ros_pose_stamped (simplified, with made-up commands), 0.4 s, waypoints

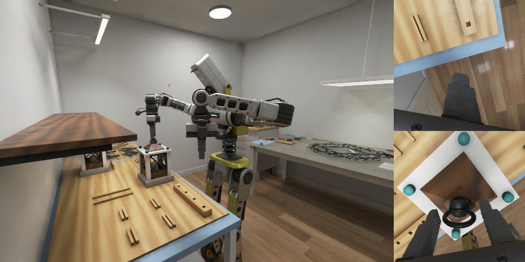R 444 -150 286, 0 0 -100, -46 -89 0, 52. L 433 336 286, 0 0 -100, -87 50 0, 0. Base. Camera 795 856 486, -54 -82 -17, -83 55 -1
right_pose: {position: {x: 0.4435, y: -0.1502, z: 0.2861}, orientation: {x: 0.972, y: -0.237, z: 0.000, w: 0.000}}
right_gripper: {position: 0.0521}
left_pose: {position: {x: 0.4335, y: 0.3359, z: 0.2856}, orientation: {x: 0.501, y: -0.865, z: 0.000, w: 0.000}}
left_gripper: {position: 0.0000}
base: {forward: 0.0000, left: 0.0000, turn_left: 0.000}

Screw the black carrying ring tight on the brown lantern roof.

right_pose: {position: {x: 0.4438, y: -0.1502, z: 0.2858}, orientation: {x: 0.973, y: 0.232, z: -0.001, w: 0.000}}
left_pose: {position: {x: 0.4335, y: 0.3358, z: 0.2854}, orientation: {x: 0.501, y: -0.865, z: 0.000, w: 0.001}}
